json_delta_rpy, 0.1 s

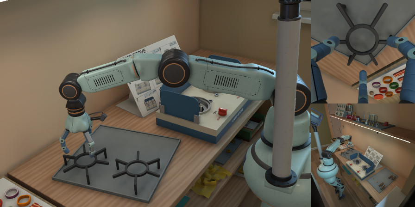R 597 358 932, 0 1 -100, -31 95 1, 97, tips 0 -57 146, 49 28 146, -49 28 147. Base. Camera -254 1073 1714, 51 -71 -49, -83 -56 -4

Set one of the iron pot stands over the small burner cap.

{"arm": {"position": {"x": 0.3, "y": -0.5, "z": 0.2}}}
